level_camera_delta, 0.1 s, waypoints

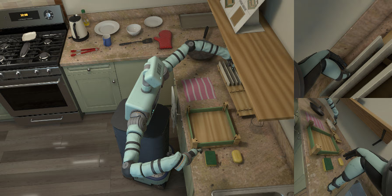R 171 1279 651, 17 98 14, 76 -22 61, 81, tips 13 -10 103, 18 89 104, 3 90 105. L 618 1419 1479, -1 100 0, -99 -1 -12, 14, tips 13 -26 104, 17 -53 105, 3 -53 105. Base. Camera 2421, -5 76 65, 100 7 0

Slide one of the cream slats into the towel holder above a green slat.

R500500500t500500500i500500500m500500500 L500507500500500500499t500500500i500500500m500501501 B500501499
